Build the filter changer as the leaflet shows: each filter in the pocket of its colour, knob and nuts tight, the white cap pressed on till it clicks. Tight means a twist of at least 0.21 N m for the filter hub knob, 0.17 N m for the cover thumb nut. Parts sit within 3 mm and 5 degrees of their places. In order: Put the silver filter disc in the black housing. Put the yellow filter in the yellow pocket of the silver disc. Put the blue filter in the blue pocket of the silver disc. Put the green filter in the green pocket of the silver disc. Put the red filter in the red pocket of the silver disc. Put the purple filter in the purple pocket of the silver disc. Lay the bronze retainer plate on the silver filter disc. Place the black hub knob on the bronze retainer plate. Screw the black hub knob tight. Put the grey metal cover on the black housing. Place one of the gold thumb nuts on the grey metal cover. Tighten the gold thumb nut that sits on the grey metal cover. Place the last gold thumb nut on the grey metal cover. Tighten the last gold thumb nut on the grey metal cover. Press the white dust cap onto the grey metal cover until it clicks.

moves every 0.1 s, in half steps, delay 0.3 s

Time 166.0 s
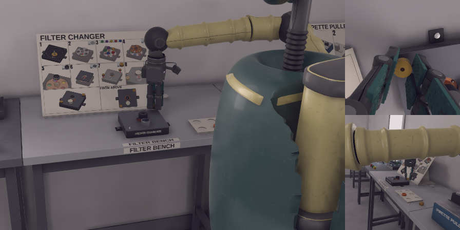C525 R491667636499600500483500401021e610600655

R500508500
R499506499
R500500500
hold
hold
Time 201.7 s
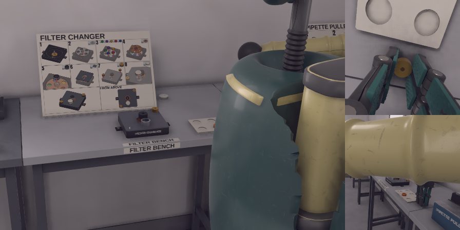C525 R572677638499600500476499597022e691605630

hold
R500484500
R500466500
R497448497500494500504
R488438495500482500500
R464440486500460500500
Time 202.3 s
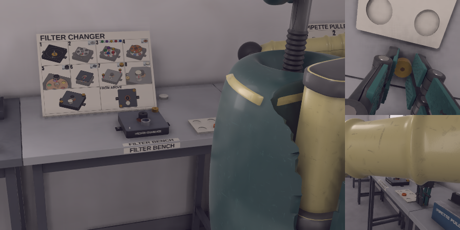C525 R572673638499600501476499597021e692604629

R439452478499438499500e439462534
R422474470500428497500e422464545
R413492467500426500500e412470547
R413498467500426500500e406472544
R413500467499428501500e407478540
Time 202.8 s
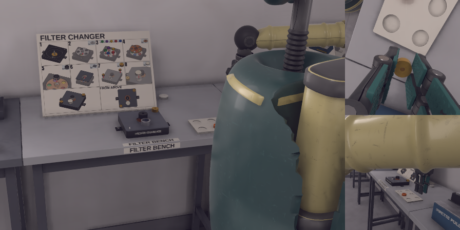C525 R560660633500600500438500578022e681595635

R413500467499428501500e405482536
R415500466500428500500e403486533
R413500467500428500500
R413500467499428501500
R415500466499428501500
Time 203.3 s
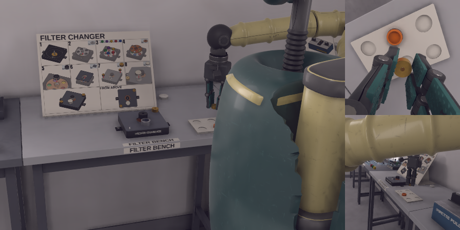C525 R536660624500600500402500520022e654589646

R413500467500426503500
R412498466501426501500e400502515
R412500466500428500500
R413500467499428501500
R413500467499428501500
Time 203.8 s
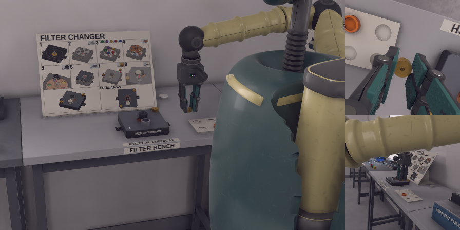C525 R513660615500600501412500452022e626587652

R413498467501428501500
R413500467501428501500e408514497
R413500467500428503500
R418502469499432501500
R426510471499450501500
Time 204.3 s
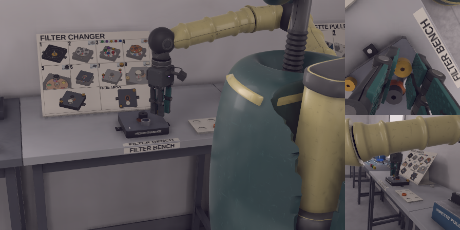C525 R491660606500600501456501410022e599589652

R439518478501472501500
R465526488
R487528494500498503500
R499516499
R501504501
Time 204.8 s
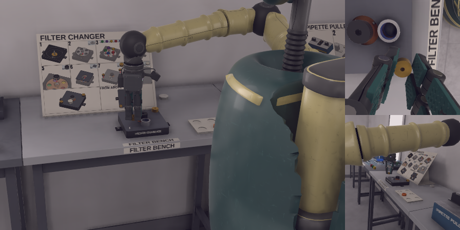C525 R472663599500600501500501400022e580593649

hold
R500500500
hold
R499502499
R500504497
R500506497
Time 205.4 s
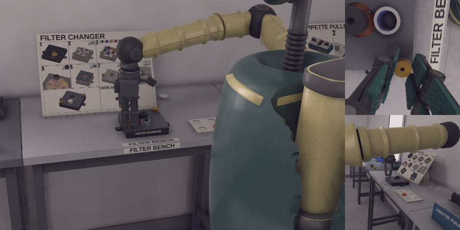C525 R471666599499600500500500400022e580594649

R500506497
R499508499
R500508500
R500508500
R499506499
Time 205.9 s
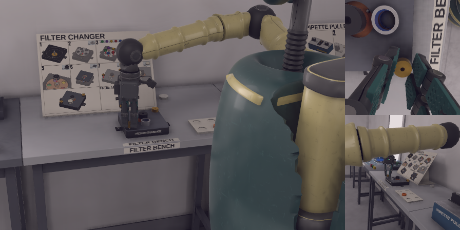C525 R471668598499600500500500400022e580595649

R500500500500500500500
hold
hold
hold
hold
hold
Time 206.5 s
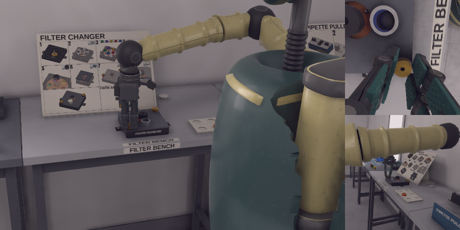C525 R471669598499600500500500400021e579595650

R499500499500502500500
R499500499500516500500
R499500499500534500500
R499500499500564500500
R499500499500588500500
R499500499500600500500
R499500499501602501500e498484496
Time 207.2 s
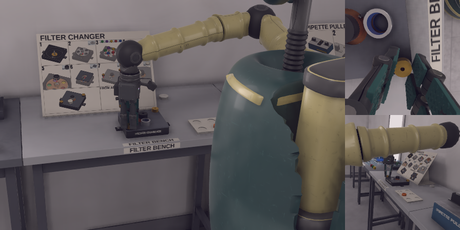C525 R471669598499600500465500406021e579593649

R499500499501602501500
R499500499499602501500
R499500499499602501500
R499500499500602500500
R499500499500602500500
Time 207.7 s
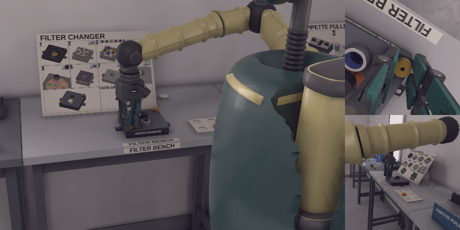C525 R471669598499600500406500466021e579588648

R499500499501602501500
R499500499501604501500e500474492
R499500499500602503500
R499500499500602503500
R499500499501604501500
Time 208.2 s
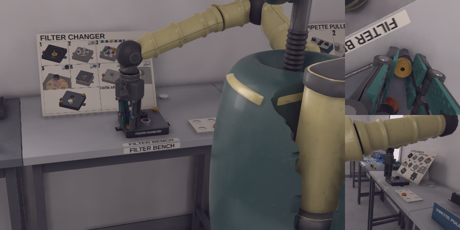C525 R471669598500600501419499558021e578580645

R497500500500604500500
R497500500500602500500
R497500500501604501500
R497500500501606501500e495466482
R497500500501606501500
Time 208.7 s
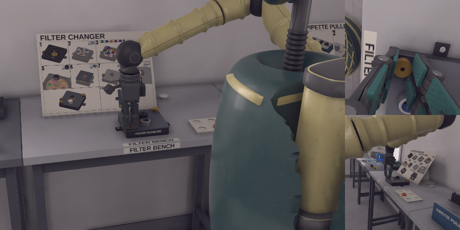C525 R471669598500600500512500599021e577572641

R497500500501608501500
R497500500501608501500
R497500500501608501500
R497500500501608501500
R499500501501608501500
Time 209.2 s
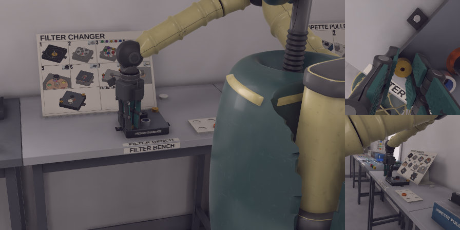C525 R471669598499600500586501551021e574561635

R499498501501594501500
R499498501500554500500
hold
hold
R500500500501492501514
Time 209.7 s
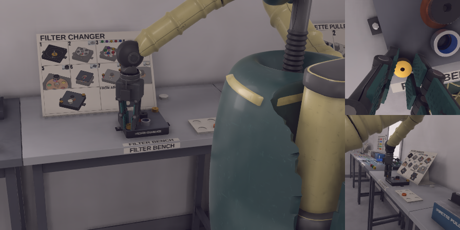C525 R471669598499600500596501470021e571551627

R500500500501478501510
R500500500500442500500
R500500500501408499500
R499500501500394500500
R499500499500392500500
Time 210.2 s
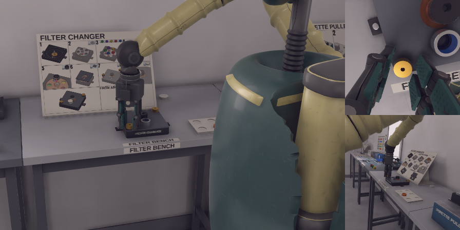C525 R471669598499600500600501500032e572553629

R500500500500394500500
R500500500501396499500
R499500499501396499500
R500502497499394499500e508546526
R500502500499396499500
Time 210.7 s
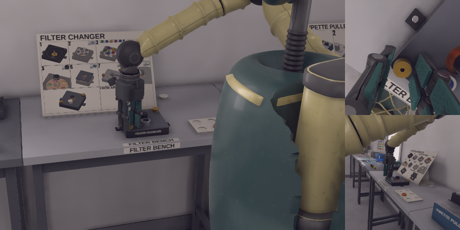C525 R471669598499600501553500584032e575565637

R500500500500394500500
R499500499500396500500
R500500500500396500500
R500500500500394500500
R501500499501394499500
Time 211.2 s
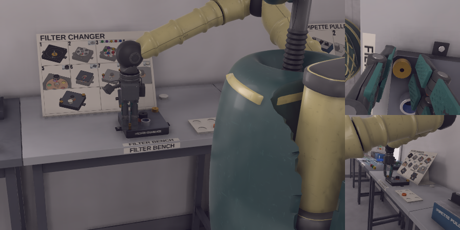C525 R471669598499600500467499595032e577575643

R499500499501396499500e502534513
R500500500499396499500
R500502500499396499500
R500500500500398500500
R499500499500398500500
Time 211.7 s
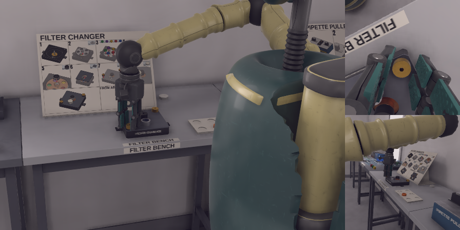C525 R471669598499600500401499515032e578584646

R500500500500398500500
R500500500501404499487
R500500500501446499500e497516503
R499500499500496500500
R499500499500546500500
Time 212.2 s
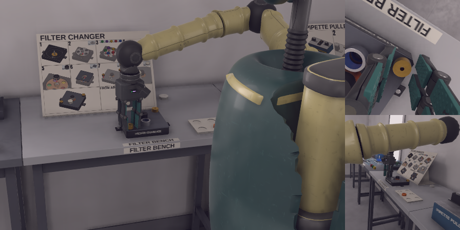C525 R471669598499600500424500435028e579590648

R499500499500582500500
R499500499501598501500
R499500499501600501500
R499500499499604501500e498480493
R499500499499606501500
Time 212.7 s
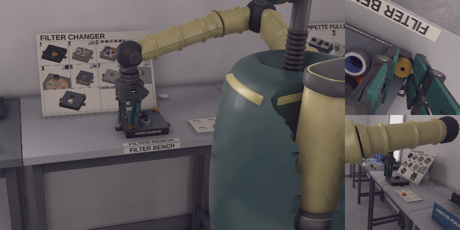C525 R471669598499600501401500483022e579587647

R499500499500606503500
R499500499501606501500
R499500499500606500500e494476489
R499500499500606500500
R499500499501608501500
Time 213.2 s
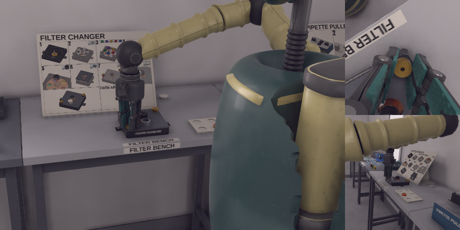C525 R471669598499600500425499566022e578580645

R497500500501606501500
R497500500501608501500
R497500500501606501500
R497500500501604501500
R497500500501606501500
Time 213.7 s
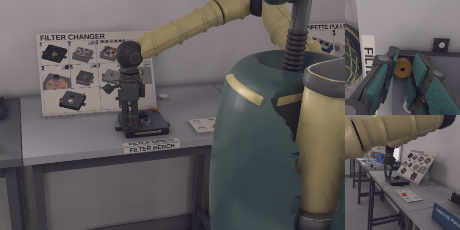C525 R471669598500600500515500599022e576571641

R497500500501608501500e492462479
R497498500501606501500
R499498501501606501500
R499498501501608501500
R499498501501608501500
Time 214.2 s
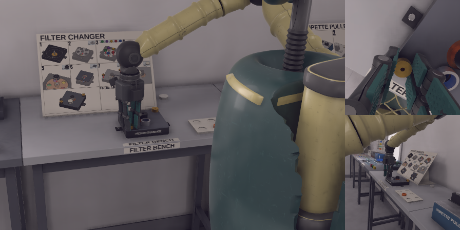C525 R471669598499600500591500541022e574561635

R499498501501574501500
hold
R499498501500506500500
hold
R500500500
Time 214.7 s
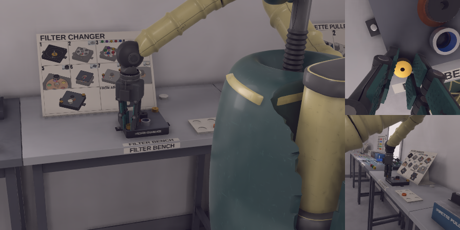C525 R471669598499600500595501470022e572552629

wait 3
R500500500500498500515
R500500500500492500509
R500500500500478500500
R500498500500444500500
R500500500500410500500
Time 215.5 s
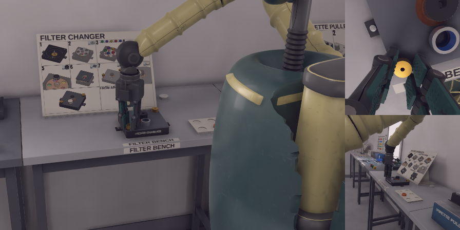C525 R471669598499600500596501472032e572552629

R500500500500394500500
R499502499500392500500
R499500499500394500500
R500500500500394500500
R500500500500396500500
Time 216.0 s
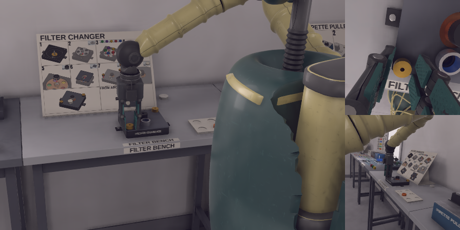C525 R471669598499600500588501548031e575562636

R500500500500396500500
R499500499500394500500
R500502500501394499500
R500500500500394500500
R500500500500396500500e506538517
